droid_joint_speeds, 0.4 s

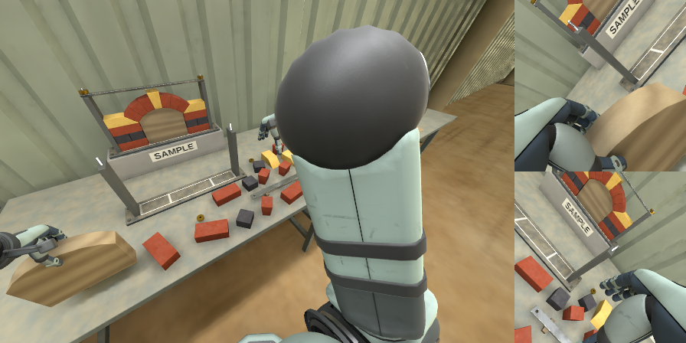R joints 158 -15 -53 103 -57 -23 5, 493 -322 331, 1 0 -100, 100 0 1, 81, tips 13 -10 103, 18 89 104, 3 90 105, -11 90 102. L joints 149 42 37 113 50 -2 -26, 524 250 209, 1 0 -100, -100 -1 -1, 39, tips 13 -15 105, 18 -66 106, 3 -66 106, -11 -66 102. Torso joints 723. Base. Head -32 41. Camera 127 -44 615, 64 -41 -65, -53 -85 0

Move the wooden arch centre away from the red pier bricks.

[-0.01, 0.01, 0.00, 0.00, 0.00, 0.00, 0.00, 0.00, 0.000, 0.000, 0.000, 0.000, 0.000, 0.000, 0.000, 0.000, 0.000, 0.000, 0.000, 0.000, 0.24, 0.63, -0.28, 0.24, 0.11, 0.18, -0.46, 0.71, 0.000, 0.000, 0.000, 0.000, 0.000, 0.000, 0.000, 0.000, 0.000, 0.000, 0.000, 0.000, 0.001, 0.000, 0.000, 0.000, 0.00, 0.00]
